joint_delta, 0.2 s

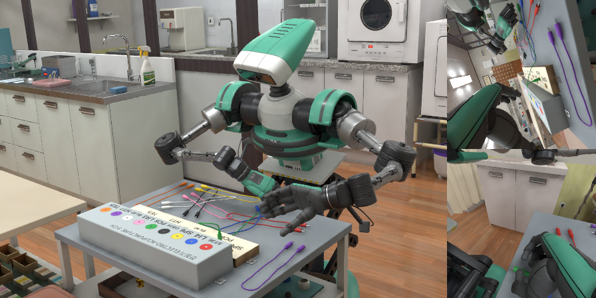R joints 80 28 -79 116 101 -64 -3, 285 89 27, -54 -1 -84, -3 100 0, 8, tips 18 31 107, 18 64 108, 7 44 74, -10 40 66, -21 39 60. L joints 77 64 -47 63 140 -84 -154, 639 355 146, 74 -51 -43, 57 82 0, 96, tips 15 12 123, 21 -106 124, 4 -106 125, -13 -107 122, -28 -104 102. Torso joints 113. Base. Camera 1573 1043 676, -71 -64 -28, -66 75 -5

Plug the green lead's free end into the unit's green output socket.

R485503492493488510490501t500500499i500500500m500500500r500500501l500500500 B500500500
